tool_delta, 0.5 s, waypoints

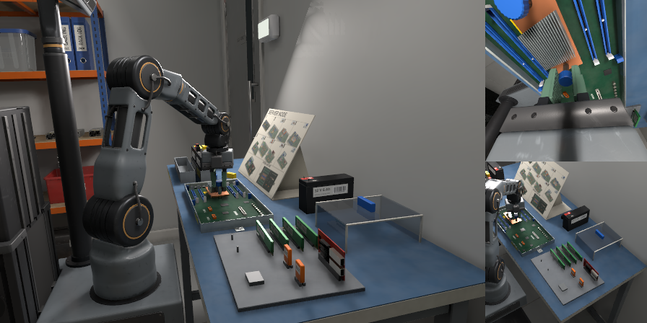R -85 298 1085, 0 100 1, 100 0 -3, 21. Base. Camera 362, -1 21 98, 100 3 0

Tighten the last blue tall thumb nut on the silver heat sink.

R499500499500500532515 B500500500
